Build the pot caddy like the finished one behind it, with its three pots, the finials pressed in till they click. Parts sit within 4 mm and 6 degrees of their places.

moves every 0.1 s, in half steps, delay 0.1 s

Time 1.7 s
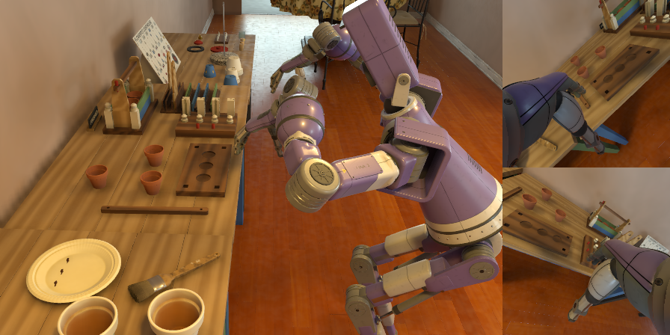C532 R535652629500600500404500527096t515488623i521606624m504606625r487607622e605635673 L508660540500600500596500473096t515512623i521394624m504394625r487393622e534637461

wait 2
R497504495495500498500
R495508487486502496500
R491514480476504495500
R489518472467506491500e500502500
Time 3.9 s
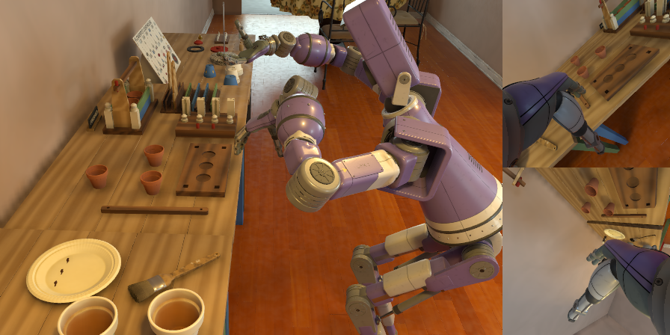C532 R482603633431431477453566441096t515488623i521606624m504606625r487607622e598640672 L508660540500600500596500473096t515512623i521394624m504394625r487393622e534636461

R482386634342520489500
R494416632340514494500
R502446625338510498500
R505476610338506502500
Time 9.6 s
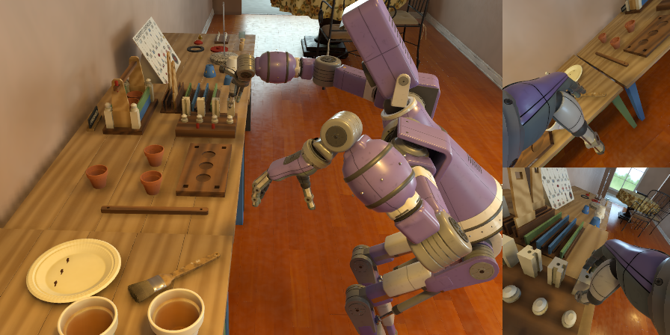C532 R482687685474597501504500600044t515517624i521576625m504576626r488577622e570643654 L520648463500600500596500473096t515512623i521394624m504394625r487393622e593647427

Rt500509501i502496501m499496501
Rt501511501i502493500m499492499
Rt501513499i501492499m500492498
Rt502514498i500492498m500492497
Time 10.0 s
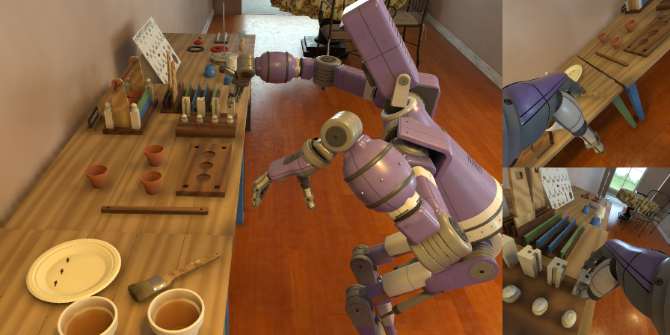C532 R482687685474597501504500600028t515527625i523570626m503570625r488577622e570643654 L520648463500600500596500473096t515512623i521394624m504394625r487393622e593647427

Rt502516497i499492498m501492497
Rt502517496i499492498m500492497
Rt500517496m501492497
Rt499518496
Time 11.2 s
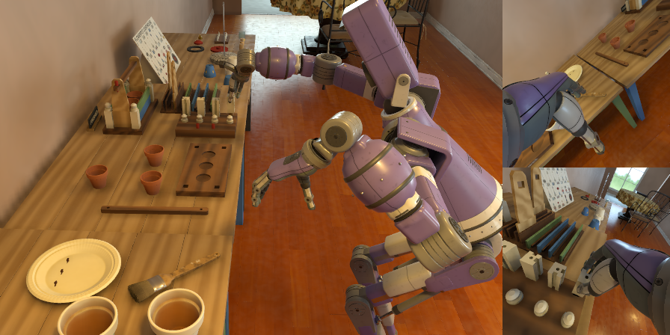C532 R482681685474597501504500600023t515530626i522568625m504568625r488577622e570641654 L520648463500600500596500473096t515512623i521394624m504394625r487393622e593647427

hold
hold
R499484489500494500500
R495466475500486500500
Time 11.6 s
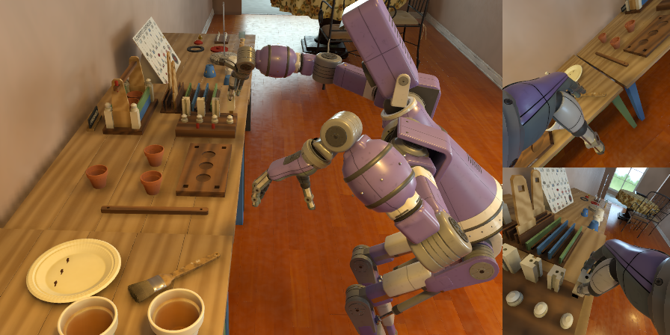C532 R482680685474597501504500600023t515530626i522568625m504568625r488577622e570640654 L520648463500600500596500473096t515512623i521394624m504394625r487393622e593647427

R490454450500476500500
R485452426498468501500
R483456406498464501500e506474503
R484460399498462501500
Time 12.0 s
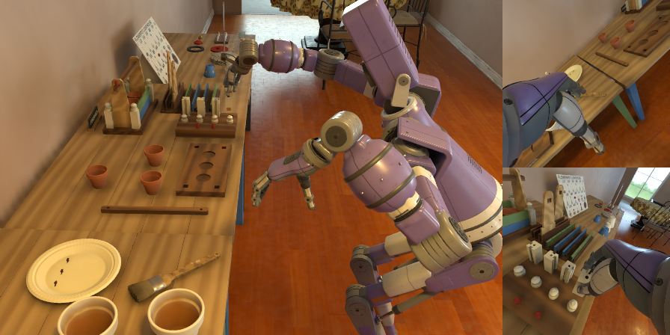C532 R480671673474596496486501599023t515530626i522568625m504568625r488577622e571637655 L520648463500600500596500473096t515512623i521394624m504394625r487393622e593647427

R484468392499460498500
R486476391497460499500
R488482390497460499500
R491488390498460501500e492494491
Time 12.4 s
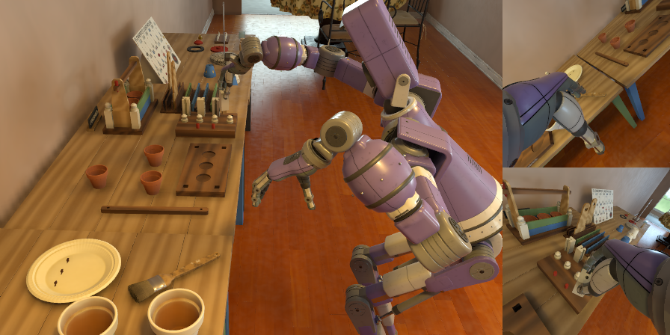C532 R477665650476596488459501591023t515530626i522568625m504568625r488577622e571634654 L520648463500600500596500473096t515512623i521394624m504394625r487393622e593647427

R492494389497460499500e488492486
R495498386499460498500e483498482
R496504383499460498500e482502480
R498510386497460499500e479504480
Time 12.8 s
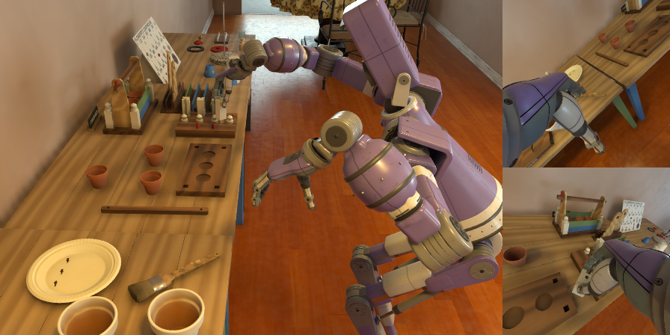C532 R476664627481597482435502576023t515530626i522568625m504568625r488577622e568633651 L520648463500600500596500473096t515512623i521394624m504394625r487393622e594646427

R497510389497462499500e480504477
R497516389498462501500e475510473
R497518389498460501500e473508469
R499522385499458498500
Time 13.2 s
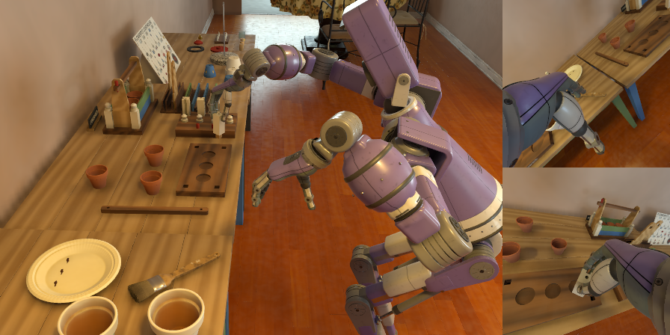C532 R476666603487596476417503555023t514530626i522568625m504568625r488577622e564634646 L520648463500600500596500473096t515512623i521394624m504394625r487393622e593646427

R500524390499460498500
R500528390497460499500
R501532392497462499500
R500538394499462498500e474522455
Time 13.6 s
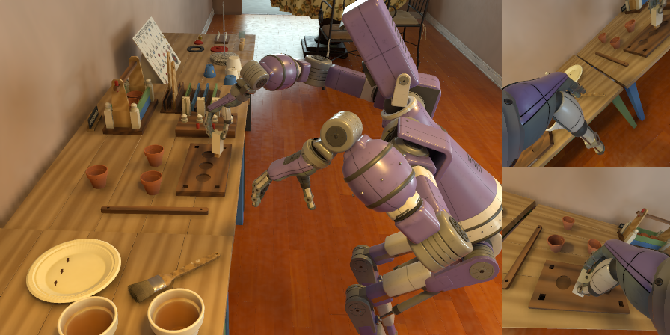C532 R476672580496596473404504529023t514530626i522568625m504568625r488577622e558637638 L520648463500600500596500473096t515512623i521394624m504394625r487393622e593646427

R500542406500464500500e478518457
R500546419500468500500
R500542452498478501500
R501538477498486501500
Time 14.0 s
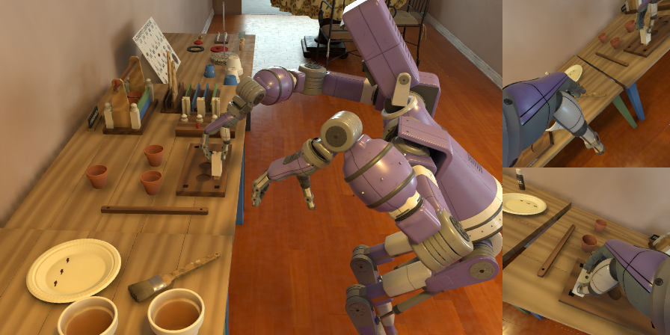C532 R476680562503596473400505505023t514530626i522568625m504568625r488577622e552641629 L520648463500600500596500473096t515512623i521394624m504394625r487393622e594646427

R500522496500494500500
hold
hold
R500498500
hold
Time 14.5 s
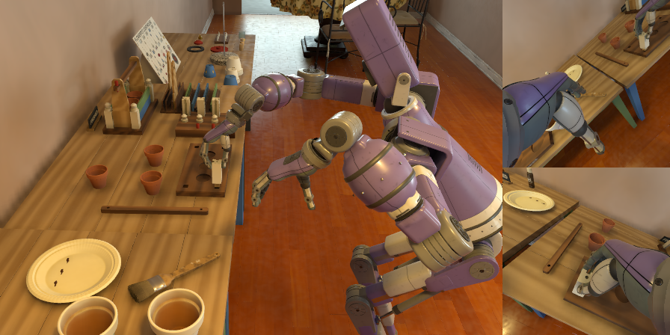C532 R476684561504596473400505501023t514530626i522568625m504568625r488577622e552645628 L520648463500600500596500473096t515512623i521394624m504394625r487393622e594646427

hold
R498504501499500498500
R496510500498500497500
R496516500
R498518501
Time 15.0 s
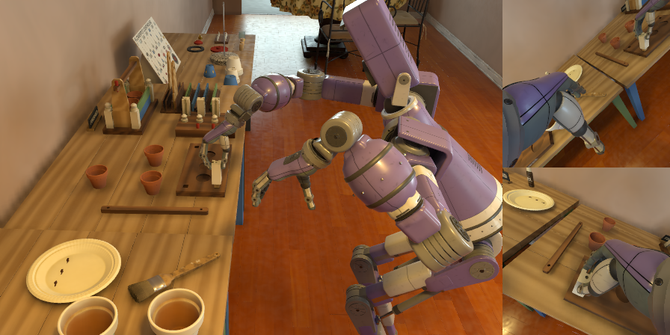C532 R476685561505596472400506501023t514530626i522568625m504568625r488577622e552645627 L520648463500600500596500473096t515512623i521394624m504394625r487393622e594646427

R500524500
R500524500
R500518500
hold
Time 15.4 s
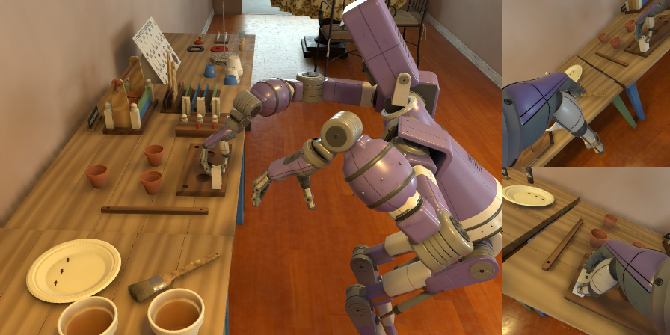C532 R476690561506596472400506501023t514530626i522568625m504568625r488577622e552648627 L520648463500600500596500473096t515512623i521394624m504394625r487393622e594646427

hold
Rt498498499i500506500m500505500
Rt497490500i500505500m500504499
Rt498490500m501504499
Rt499488499i500506499m501505499
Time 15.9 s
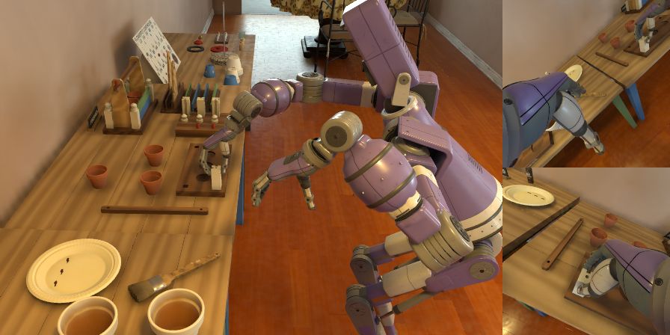C532 R476690561505596472400506501028t513528626i522572625m504571624r488577622e552648627 L520648463500600500596500473096t515512623i521394624m504394625r487393622e594646427

Rt498492499i499505500m500507501
Rt498498498
Rt499502499m499503502
Rm500500501
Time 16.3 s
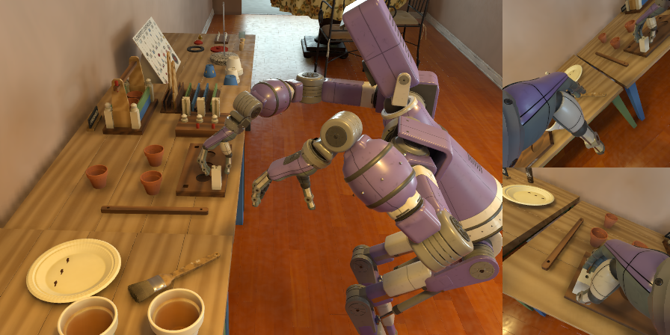C532 R476690561506596472400506501046t511517625i522578625m504578624r488577622e552648627 L520648463500600500596500473096t515512623i521394624m504394625r487393622e594646427

hold
Rt500501500
Rt500501500
hold
R500496500
R500482500
R501464502
R502458508
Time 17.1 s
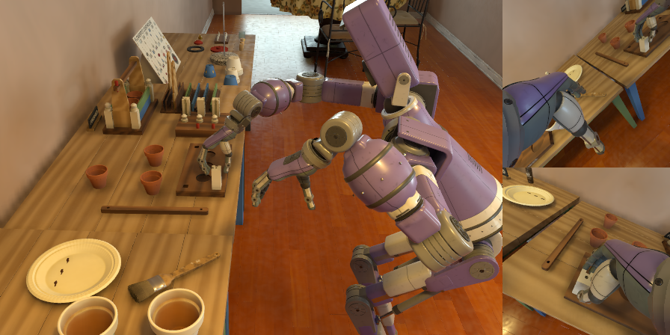C532 R476689561506596472400506501042t511520624i521578625m504578625r488577622e552648627 L520648463500600500596500473096t515512623i521394624m504394625r487393622e594646427

R509464520
R522468543503496501500e519480542
R536472563503492501500e531482563
R552480579505488502500e546490582
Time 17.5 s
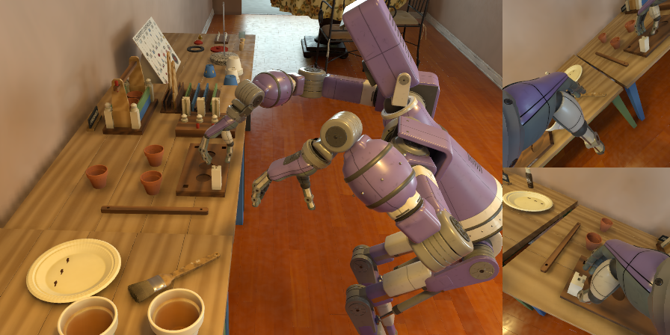C532 R478681565505596473400506500042t511520624i521578625m504578625r488577622e553644631 L520648463500600500596500473096t515512623i521394624m504394625r487393622e594646427

R565492583505486502500e557502587
R571500584506484503500e566504589
R570506587505484502500
R562510580503488501500
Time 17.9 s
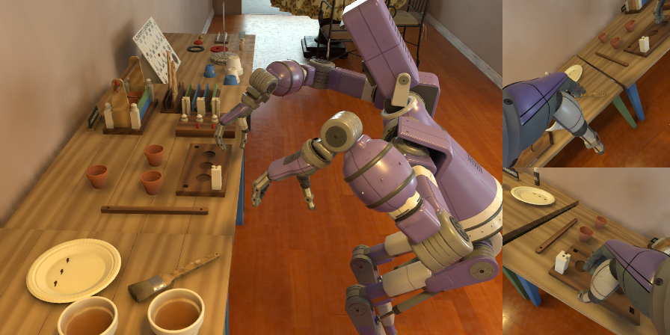C532 R490679582505597477400503491042t511520624i521578625m504578625r488577622e565643649 L520648463500600500596500473096t515512623i521394624m504394625r487393622e594646427

R550510573503492501500
R535508554
R522508536
R512508516
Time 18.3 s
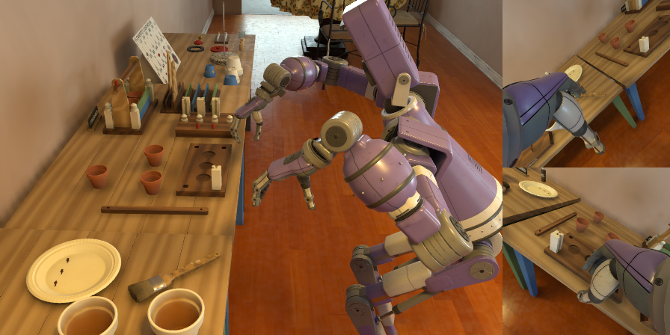C532 R501680597505598479401502485042t511520624i521578625m504578625r488577622e577645661 L520648463500600500596500473096t515512623i521394624m504394625r487393622e594646427

hold
hold
hold
R499496498 L500496500e503490501
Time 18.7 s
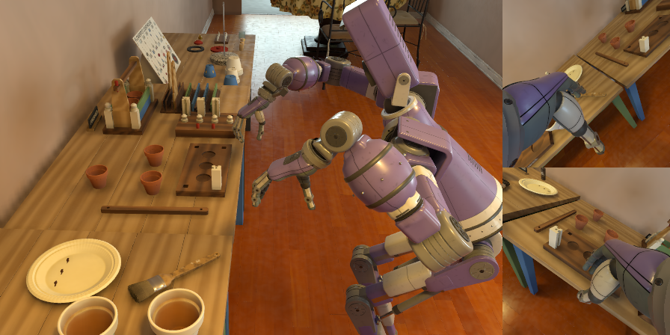C532 R502681599506598479401503485042t511520624i521578625m504578625r488577622e579646662 L520648463500600500596500473096t515512623i521394624m504394625r487393622e594646427

R500484500e498506497 L500486500e516472500
R500470500e496508493 L502474499e525450500
R500458500e496504489 L502460499501500502500e522440499
R500446500e495492487 L502446499e518432499
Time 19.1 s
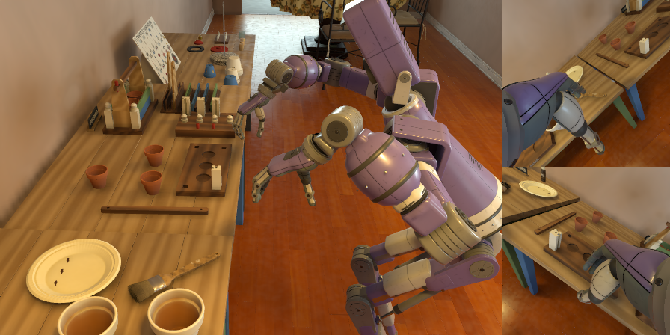C532 R502677599506598479401503485042t511520624i521578625m504578625r488577622e579647662 L521644463500600500596500473096t515512623i521394624m504394625r487393622e596641427

R500448500e498484488 L500448500e516432500
R500454500e500478491 L500454500e514436501
R500462500e500478491 L500462500e512448500
R500460500501498502500e500476491 L500460500e509450500
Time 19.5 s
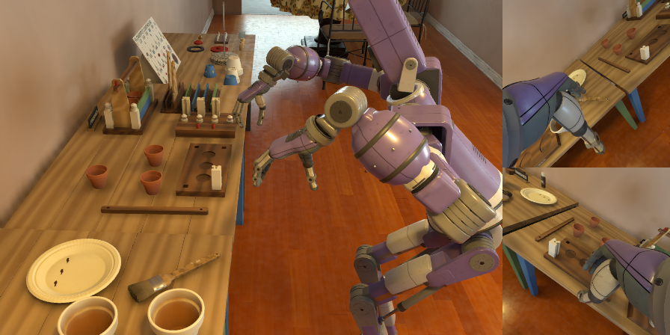C532 R502667598506598479401503485042t511520624i521578625m504578625r488577622e578644659 L521634463500600500596500473096t515512623i521394624m504394625r487393622e599628427

R500458500e500474491 L500458500e509446500
R500458500500500500500e500474491 L500458500e509446500
R500456500e499472489 L500456500e509446500
R500458500e500472488 L500458500e509448500
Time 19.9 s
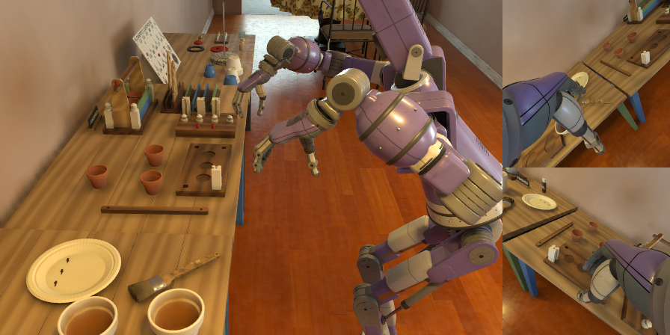C532 R502658599505598480401502485042t511520624i521578625m504578625r488577622e578639657 L521625463500600500596501473096t515512623i521394624m504394625r487393622e601617427

R500456500e500470488 L500456500e509442500
R500456500e500470488 L500454500e512440500
R500462500e501476486 L500460500e512442500
R500472500e503480485 L498470501e513442499
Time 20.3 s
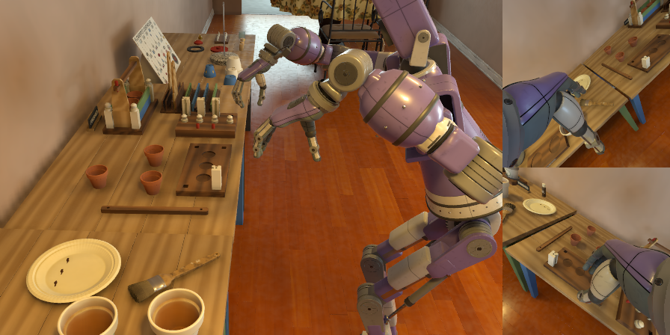C532 R502649599505598480401502485042t511520624i521578625m504578625r488577622e578633655 L521616463500600500596500473096t515512623i521394624m504394625r487393622e602605427

R500486500e504492486 L498484501e514450501
R499500498499500498500e500506488 L498496501499500498500e510470501
hold
hold
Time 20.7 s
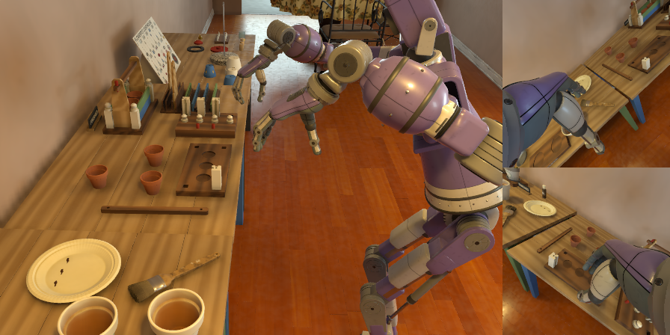C532 R502647598506598479401503485042t511520624i521578625m504578625r488577622e579631652 L520613463501600500596499473096t515512623i521394624m504394625r487393622e605595427

hold
hold
B500499501
B501497504
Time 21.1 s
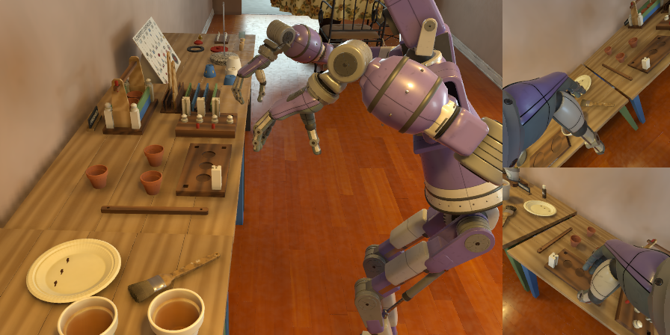C532 R502646598506598479401503485042t511520624i521578625m504578625r488577622e578631652 L520613463500600500596500473096t515512623i521394624m504394625r487393622e605595427

B502494510
B503489516
B504485523
B506481528
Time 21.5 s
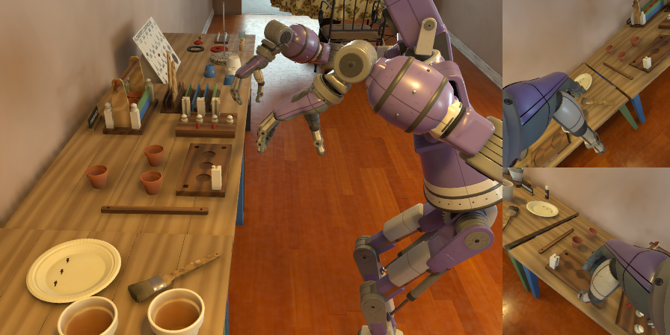C532 R501646597507598480402503481042t511520624i521578625m504578625r488577622e576631653 L523613462500600500597500476096t515512623i521394624m504394625r487393622e608595429

B507478534
B508474539
R499500503 B509471543
B511468547
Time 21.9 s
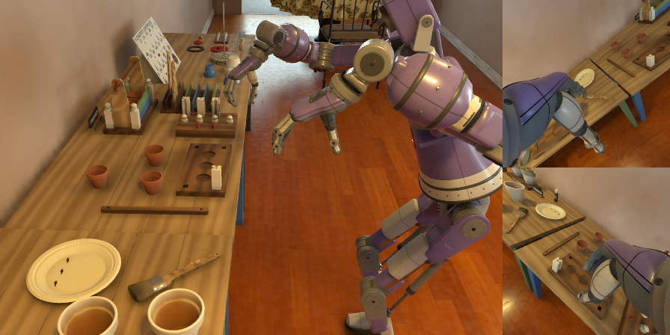C532 R496646594509598480404503472042t511520624i521578625m504578625r488577622e566631656 L532613461500600500599500486096t515512623i521394624m504394625r487393622e618595436

B512466551
B512465554
B512463556
B513462558
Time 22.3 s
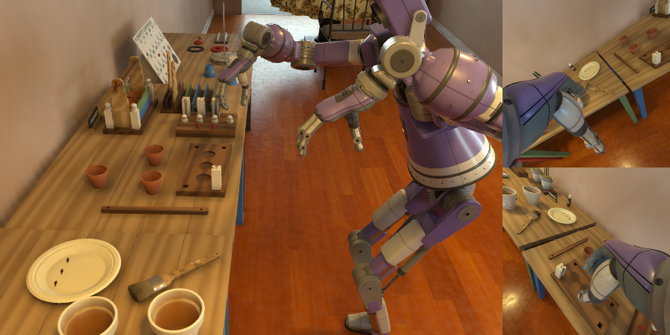C532 R489646588512598482409503458042t511520624i521578625m504578625r488577622e549631660 L544613463500600500600500501096t515512623i521394624m504394625r487393622e633595450

L500500500 B514460561
B513460560
B513460561
B514460560
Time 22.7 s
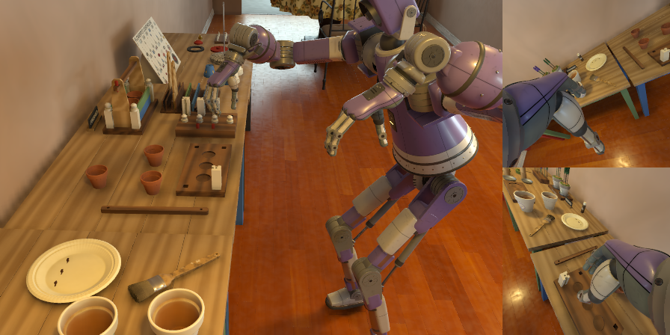C532 R482646580515598484418503443042t511520624i521578625m504578625r488577622e530631661 L558613466500600500598500518096t515512623i521394624m504394625r487393622e648595468

B514461560
B513463556
B512464555
B511466552
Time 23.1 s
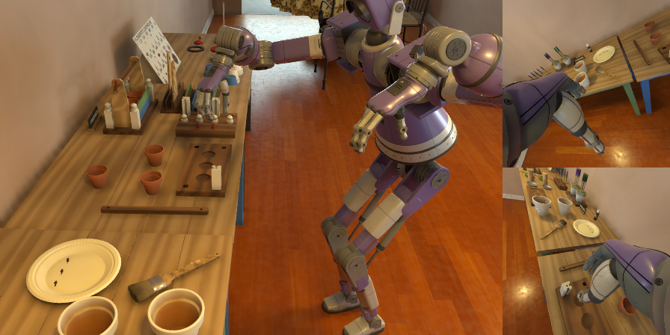C532 R477646571517598487429503430042t511520624i521578625m504578625r488577622e510631659 L571613471500600500594500534096t515512623i521394624m504394625r487393622e659595489

B510468548
B509471544
B508474539
B507478534
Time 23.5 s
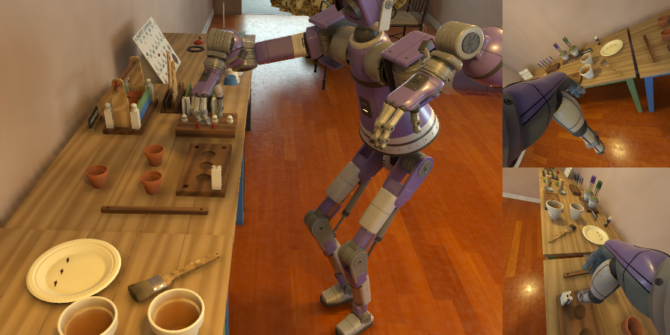C532 R474646563519598489439503421042t511520624i521578625m504578625r488577622e495631655 L581613477500600500589500546096t515512623i521394624m504394625r487393622e666595507

B506481529
B505485523
B504489516
B502492511
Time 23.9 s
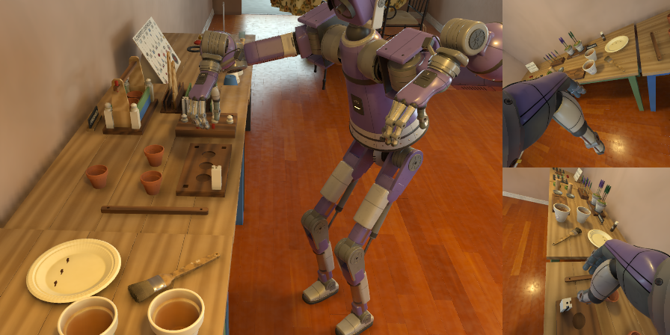C532 R473646559520598491445503417042t511520624i521578625m504578625r488577622e486631651 L586613481500600500585500553096t515512623i521394624m504394625r487393622e669595519

hold
hold
hold
hold
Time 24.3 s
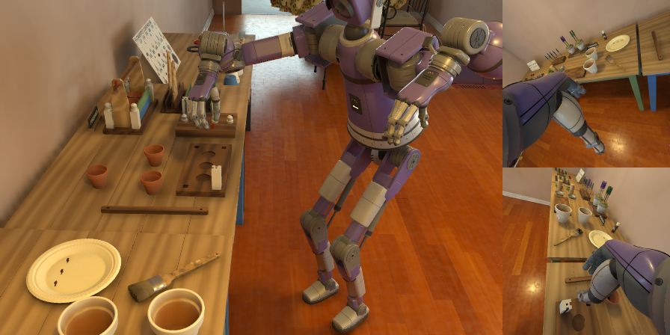C532 R473646558520598491446503416042t511520624i521578625m504578625r488577622e483631651 L587613482500600500584500554096t515512623i521394624m504394625r487393622e669595521

hold
hold
hold
hold
R495498519t504497500i500498500m500499500
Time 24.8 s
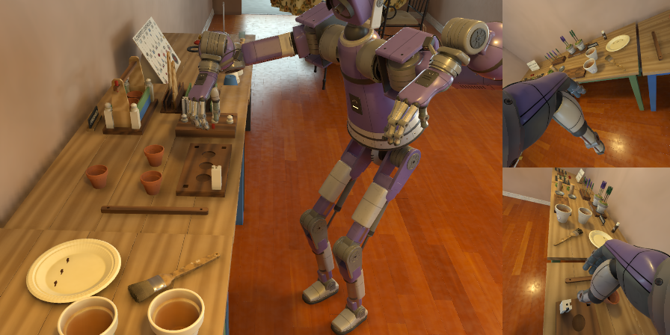C532 R473646558520598491446503416042t511520624i521578625m504578625r488577622e484631651 L587613482500600500584500554096t515512623i521394624m504394625r487393622e669595521

R487498542
R478504570500498500500
R474512588501494502500
R469520603502490503500
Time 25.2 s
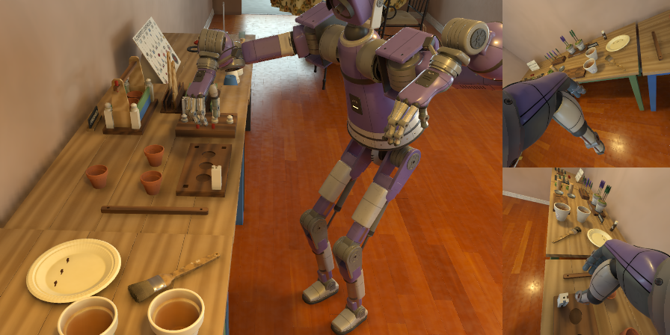C532 R471646566519598491447503416044t515518624i521576625m504577625r488577622e484632658 L587613482500600500584500554096t515512623i521394624m504394625r487393622e669595521

R467524608503486505500
R468528610503484505500
R470528609503484505500
R468528610503484505500
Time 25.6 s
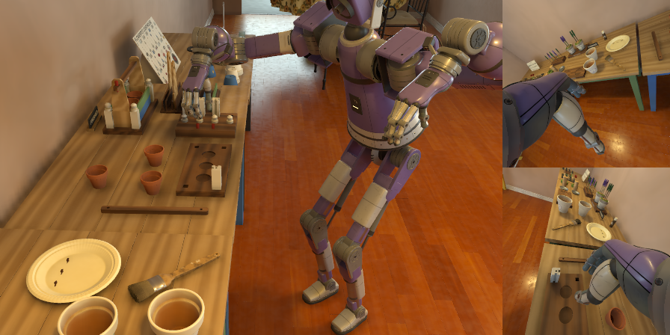C532 R464651587517598494454502411044t515517624i521576625m504577625r488577622e488633677 L587613482500600500584500554096t515512623i521394624m504394625r487393622e669595521

R468528610503484505500e539480586
R468528610501484506500e542472582
R470528609501484506500
R471528611501484506500
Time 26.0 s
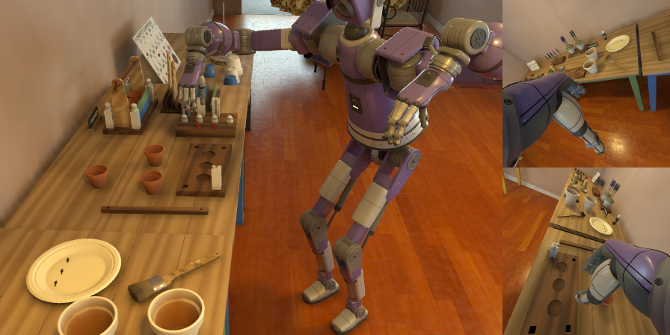C532 R458657610513599497464501407044t515517624i521576625m504577625r488577622e496629695 L587613482500600500584500554096t515512623i521394624m504394625r487393622e669595521

R474526612501484506500
R476522612502484508500
R480520615504484507500
R478520616501484506500
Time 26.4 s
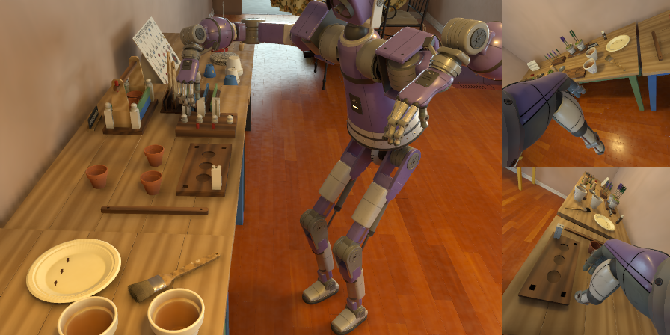C532 R452662633509600498475500403044t515517624i521576625m504577625r488577622e505622708 L587613482500600500584500554096t515512623i521394624m504394625r487393622e669595521

R475522613501484506500
R472526613501484506500
R471528611501484506500
R473532610501484506500
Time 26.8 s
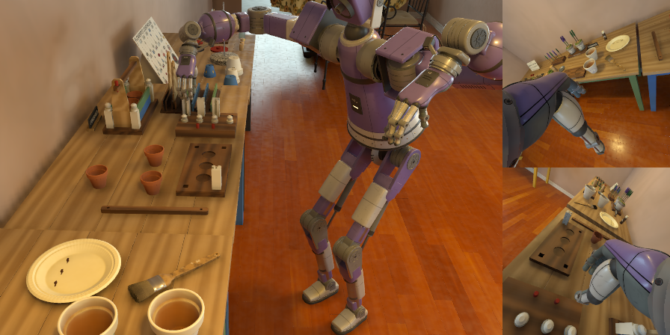C532 R447666656504600499486500401044t515517624i521576625m504577625r488577622e510614714 L587613482500600500584500554096t515512623i521394624m504394625r487393622e669595521

R473532610501484506500
R473534598500488504500
R475534586
R483532560
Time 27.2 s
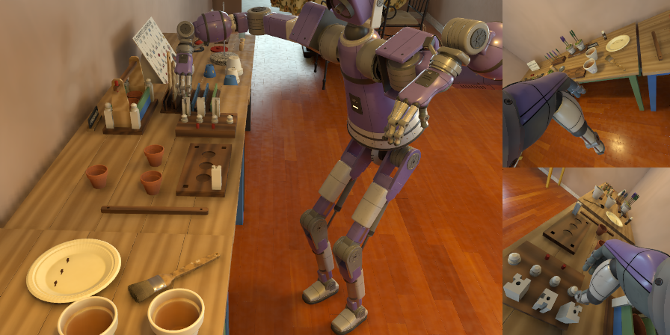C532 R441673678500600499495499400044t515517624i521576625m504577625r488577622e510616713 L587613482500600500584500554096t515512623i521394624m504394625r487393622e669595521

R490526535
R495516516
R498504505503500501500
hold
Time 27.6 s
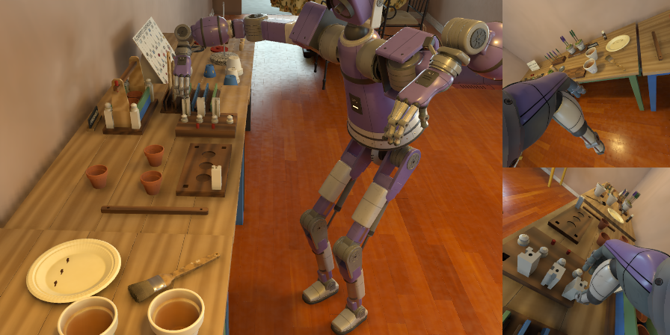C532 R439678687500600499496499400044t515517624i521576625m504577625r488577622e508621711 L587613482500600500584500554096t515512623i521394624m504394625r487393622e669595521

hold
R496520498
R494538497
R495546496
